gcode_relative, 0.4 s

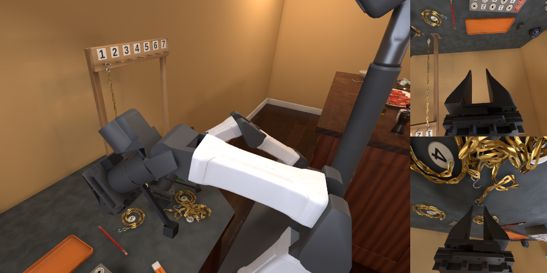R 479 78 806, 38 29 -88, -60 80 0, 24. L 372 361 1112, 76 14 -63, -15 99 4, 32. Camera 30 572 1497, 42 -76 -50, -86 -50 4

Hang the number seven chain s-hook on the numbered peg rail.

T1 G91 G1 X3.0 Y-0.3 Z-8.0 A0.3 B-0.4 C-3.1 S24.1
T2 G91 G1 X0.0 Y0.0 Z0.0 A0.0 B0.0 C0.0 S31.5
